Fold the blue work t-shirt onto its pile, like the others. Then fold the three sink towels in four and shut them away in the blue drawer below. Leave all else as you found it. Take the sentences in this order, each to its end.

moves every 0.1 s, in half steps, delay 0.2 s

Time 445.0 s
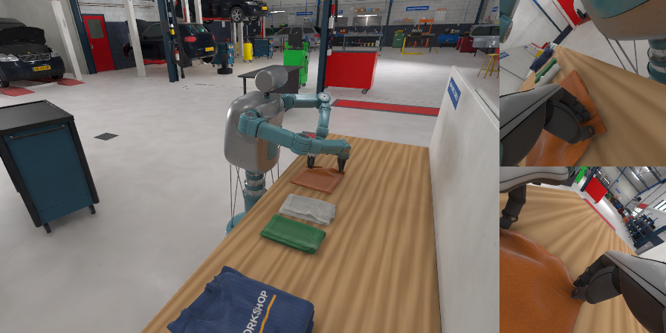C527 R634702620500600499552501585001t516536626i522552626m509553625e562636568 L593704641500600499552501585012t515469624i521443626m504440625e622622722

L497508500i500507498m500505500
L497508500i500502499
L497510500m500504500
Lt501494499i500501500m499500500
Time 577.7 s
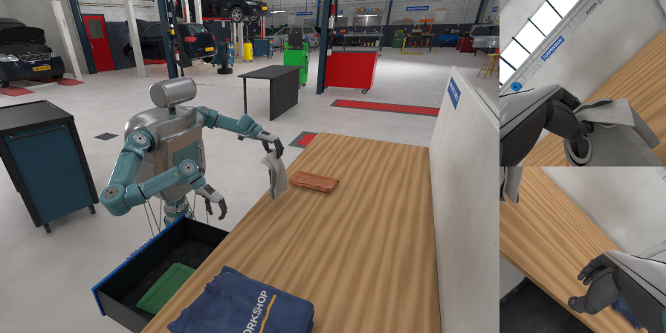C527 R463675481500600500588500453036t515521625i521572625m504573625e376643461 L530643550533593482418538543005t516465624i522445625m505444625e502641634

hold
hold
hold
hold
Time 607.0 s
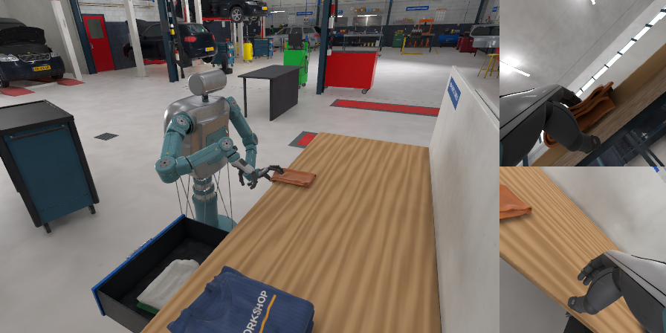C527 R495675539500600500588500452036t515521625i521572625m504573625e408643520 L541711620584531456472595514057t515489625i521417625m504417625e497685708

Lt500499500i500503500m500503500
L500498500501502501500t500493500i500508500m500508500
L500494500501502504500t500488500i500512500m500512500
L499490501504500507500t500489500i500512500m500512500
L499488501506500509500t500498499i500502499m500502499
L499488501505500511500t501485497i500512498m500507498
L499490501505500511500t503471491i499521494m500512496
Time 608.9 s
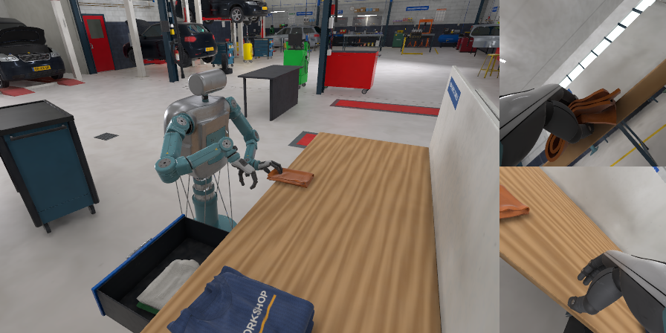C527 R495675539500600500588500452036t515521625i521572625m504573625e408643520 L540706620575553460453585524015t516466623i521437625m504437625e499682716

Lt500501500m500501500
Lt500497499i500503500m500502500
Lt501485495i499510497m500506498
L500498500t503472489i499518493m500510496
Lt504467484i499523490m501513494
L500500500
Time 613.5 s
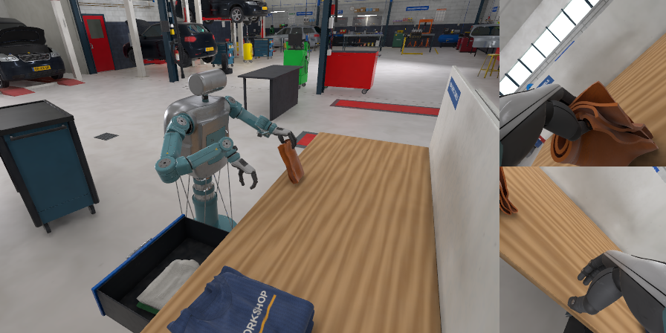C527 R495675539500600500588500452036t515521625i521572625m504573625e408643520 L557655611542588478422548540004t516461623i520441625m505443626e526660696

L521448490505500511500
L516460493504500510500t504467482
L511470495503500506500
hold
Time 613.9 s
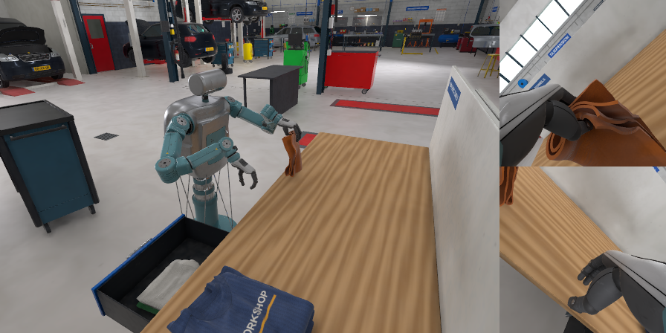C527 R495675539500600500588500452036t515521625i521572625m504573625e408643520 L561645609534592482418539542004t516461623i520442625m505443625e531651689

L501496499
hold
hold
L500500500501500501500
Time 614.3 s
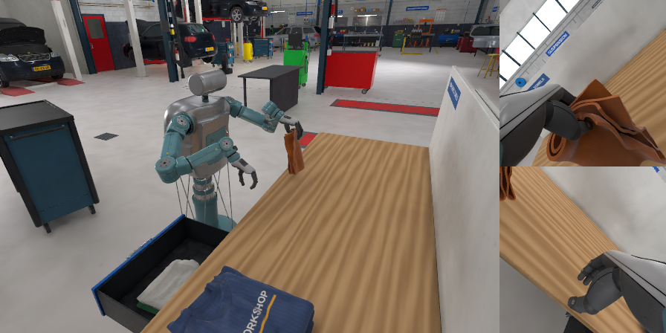C527 R495675539500600500588500452036t515521625i521572625m504573625e408643520 L562643609534593482418538543004t516461623i520442625m505443625e531650688

hold
L500498500
hold
hold
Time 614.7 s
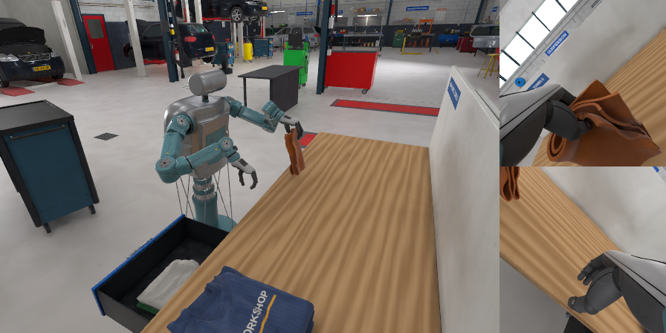C527 R495675539500600500588500452036t515521625i521572625m504573625e408643520 L562643609533593483418537543004t516461623i520442625m505443625e531650688

hold
hold
hold
hold
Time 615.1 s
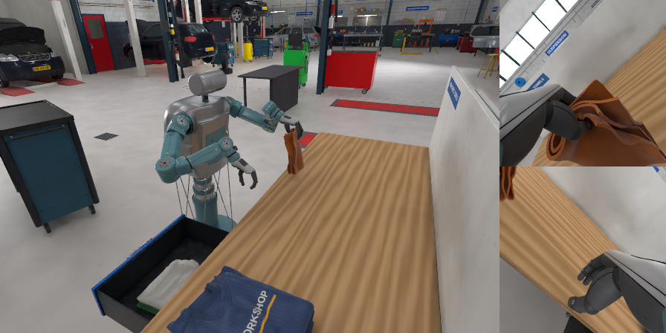C527 R495675539500600500588500452036t515521625i521572625m504573625e408643520 L562643609533593483418537543004t516461623i520442625m505443625e531649688

hold
hold
hold
hold
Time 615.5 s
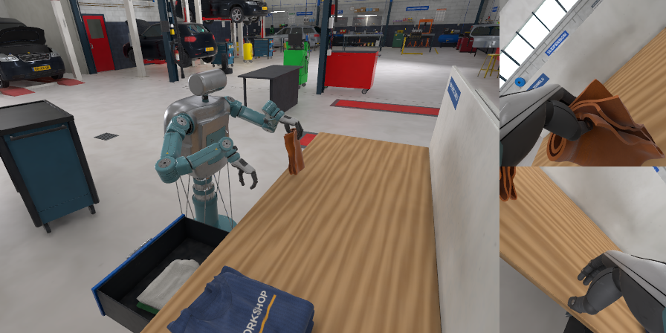C527 R495675539500600500588500452036t515521625i521572625m504573625e408643520 L562643609533593483418537543004t516461623i520442625m505443625e531649688

hold
hold
hold
hold
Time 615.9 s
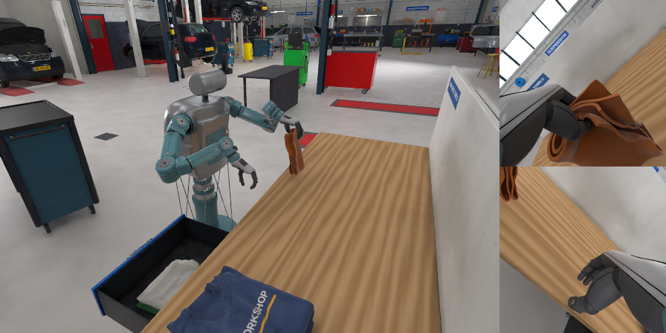C527 R495675539500600500588500452036t515521625i521572625m504573625e408643520 L562643609533593483418537543004t516461623i520442625m505443625e531649688

hold
hold
hold
hold
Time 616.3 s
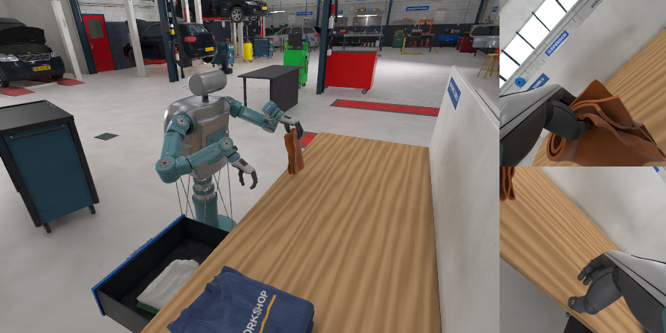C527 R495675539500600500588500452036t515521625i521572625m504573625e408643520 L562643609533593483418537543004t516461623i520442625m505443625e531649688

hold
hold
hold
hold
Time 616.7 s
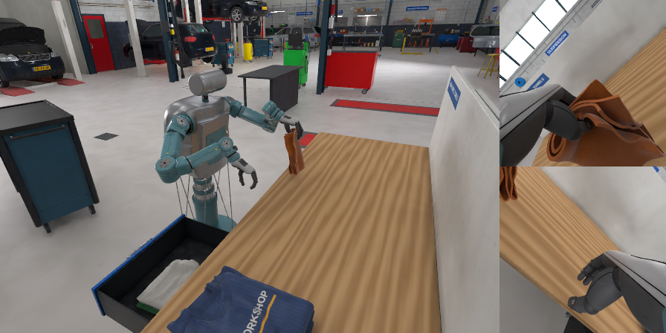C527 R495675539500600500588500452036t515521625i521572625m504573625e408643520 L562643609533593483418537543004t516461623i520442625m505443625e531649688

hold
hold
hold
hold
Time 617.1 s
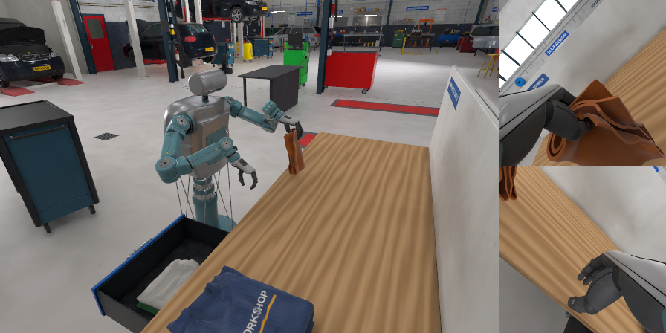C527 R495675539500600500588500452036t515521625i521572625m504573625e408643520 L562643609533593483418537543004t516461623i520442625m505443625e531649688

hold
hold
hold
hold
hold
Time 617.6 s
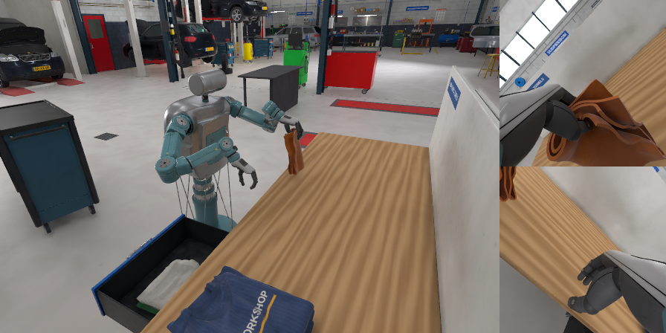C527 R495675539500600500588500452036t515521625i521572625m504573625e408643520 L562643609533593483418537543004t516461623i520442625m505443625e531649688

hold
hold
hold
hold
hold
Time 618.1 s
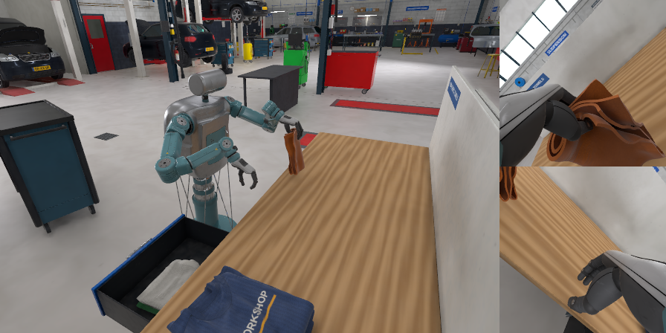C527 R495675539500600500588500452036t515521625i521572625m504573625e408643520 L562643609533593483418537543004t516461623i520442625m505443625e531649688

hold
B501500498
B502500493
B504499485
B506498478
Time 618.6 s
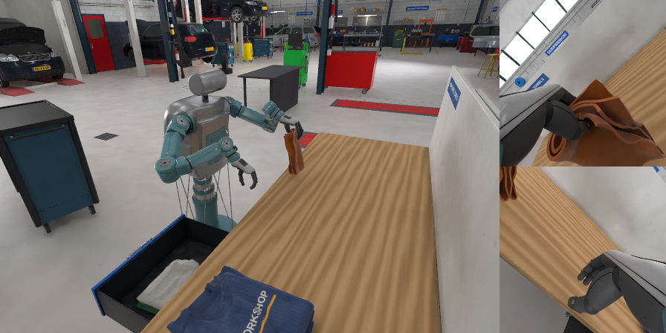C527 R495675538500600500588500452036t515521625i521572625m504573625e407643520 L562643608533593483418537543004t516461623i520442625m505443625e532649686

B508498471
B510498465
B511498458
B513497452
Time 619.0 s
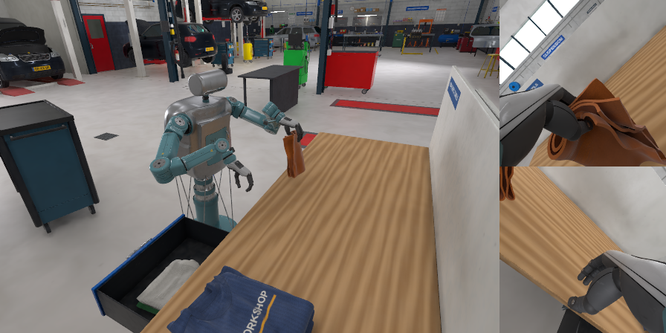C527 R488675531500600500584500445036t515521625i521572625m504573625e398643519 L560643595532593480421537549004t517461623i520442625m505443625e537649674

B514496446
B516496441
B517496436
B518495432
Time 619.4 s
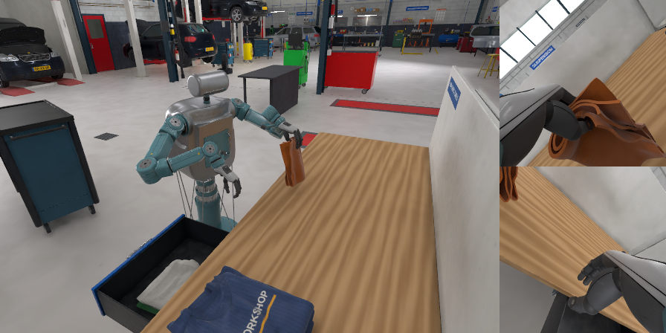C527 R472675517500600500574500433036t515521625i521572625m504573625e381643519 L554643569528593476430537561004t517461623i520442625m505443625e543649649

B519495429
B520495426
B521495423
B521494420
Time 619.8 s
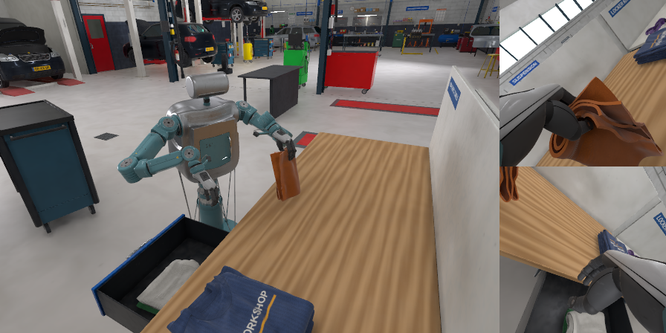C527 R448675502500600500558500419036t515521625i521572625m504573625e358643524 L539643535522593470445537575003t518461623i520442625m505444625e545649615

B521494419
Lt502466482 B522494419
B522494419
B521494420
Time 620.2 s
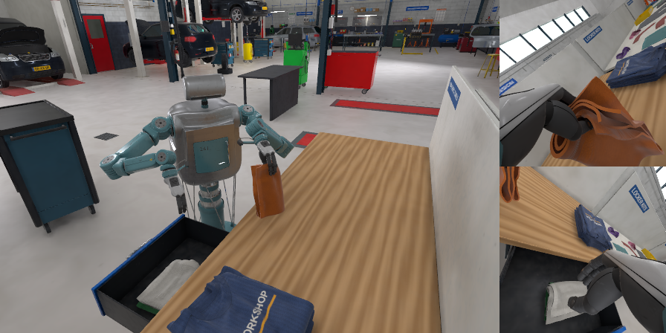C527 R416675492500600500536500407036t515521625i521572625m504573625e334643536 L512643502514593466465537586003t518461623i520442625m505444625e538649577

Li499526488 B521494421
B521495423
L500500500499500501500 B520495425
B519495428
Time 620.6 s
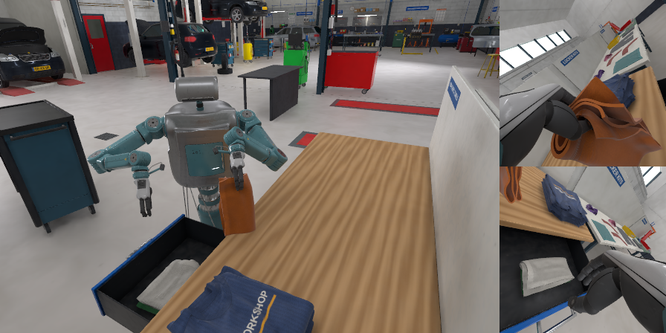C527 R382675490500600500512500401036t515521625i521572625m504573625e315643552 L478643476505593463488537592003t519461623i521442625m506444625e523649542

B518495432
B517496436
B516496441
Lm499513494 B514497447
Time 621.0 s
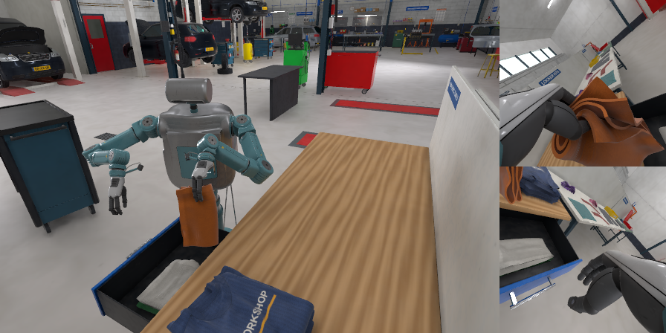C527 R353675495500600500490500401036t515521625i521572625m504573625e301643571 L444643460496593463508537592003t520461623i521442626m506444625e502650516

B513497452
B511497458
Lt501465481 B510498465
Li498526487 B508498471
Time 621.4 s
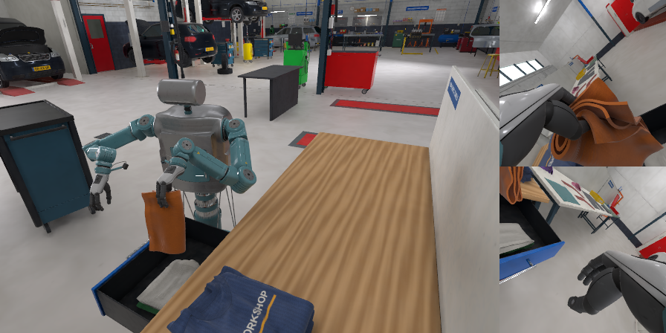C527 R333675503500600500474500404036t515521625i521572625m504573625e294643585 L417643454490593464523537590002t520461623i521442626m503446625e485650501

B506499478
B504499485
B502500492
hold
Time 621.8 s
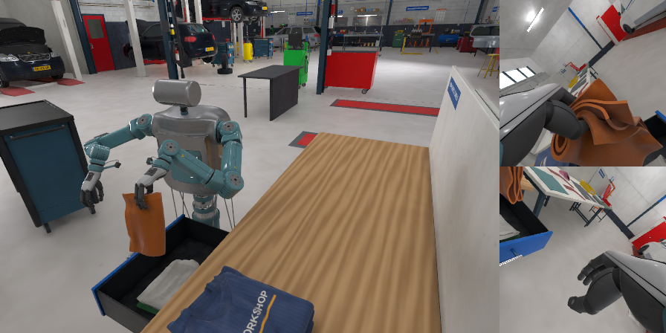C527 R324675508500600500466500406036t515521625i521572625m504573625e292643592 L403643452487593465530537588002t520461623i521442626m503446625e476650494

hold
hold
hold
hold
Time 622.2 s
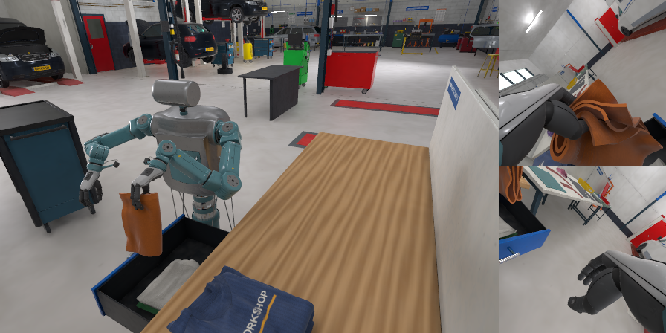C527 R323675509500600500465500406036t515521625i521572625m504573625e292643592 L402643452487593465531538587002t520461623i521442626m503446625e475650494

hold
hold
hold
hold
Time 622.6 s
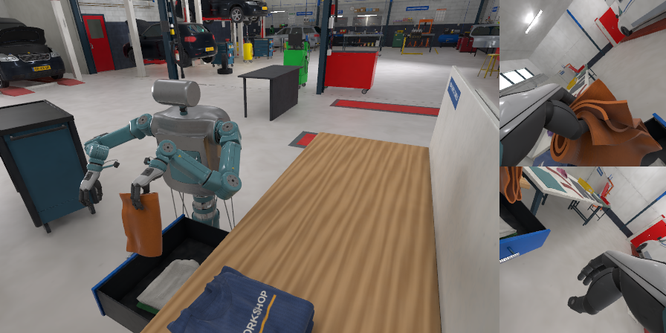C527 R323675509500600500465500406036t515521625i521572625m504573625e292643592 L402643452487593465531538587002t520461623i521442626m503446625e475650494

hold
hold
hold
hold
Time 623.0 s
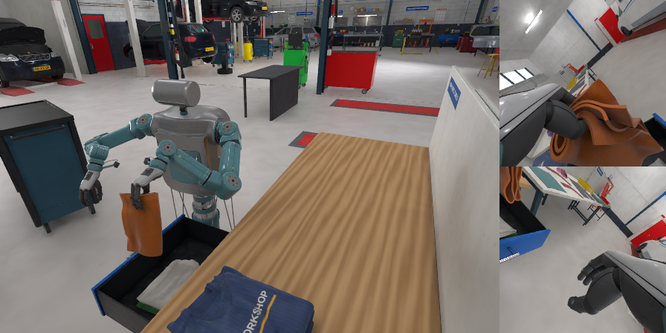C527 R323675509500600500465500406036t515521625i521572625m504573625e292643592 L402643452487593465531538587002t520461623i521442626m503446625e475650494

hold
hold
hold
hold
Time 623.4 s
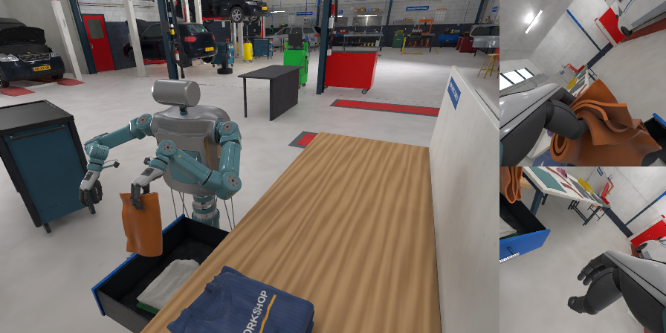C527 R323675509500600500465500406036t515521625i521572625m504573625e292643592 L402643452487593465531538587002t520461623i521442626m503446625e475650494

hold
hold
hold
hold
hold
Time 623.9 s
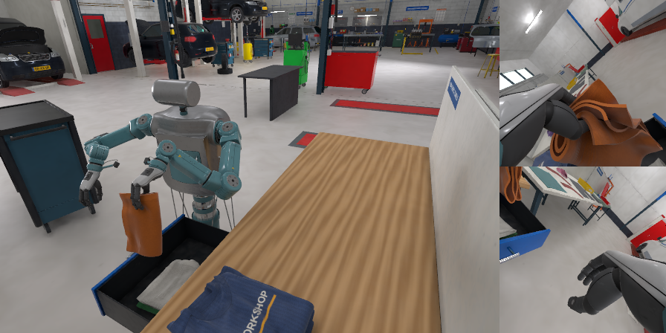C527 R323675509500600500465500406036t515521625i521572625m504573625e292643592 L402643452487593465531538587002t520461623i521442626m503446625e475650494

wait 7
L502508487500502500500
L503520472
L504534455500504500500
L502542448500508500500
L502548448500508500500
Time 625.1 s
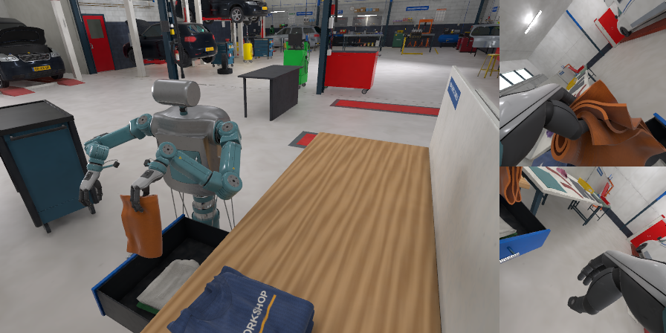C527 R323675509500600500465500406036t515521625i521572625m504573625e292643592 L402646448487593465532537587002t520461623i521442626m503446625e477651494

L504550452500506500500
L504554458499506499500
L499556465497508500500
L496558473499508501500
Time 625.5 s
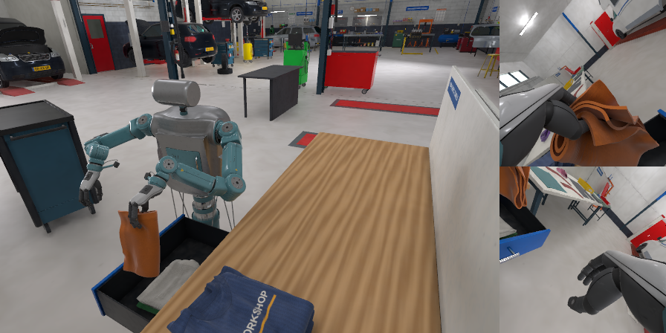C527 R323675509500600500465500406036t515521625i521572625m504573625e292643592 L402656437485593466536537586002t520461623i521442626m503446625e480654496

L495560480
L495566486500504500500
L493572490e504520513
L494574491500502500500m502511494
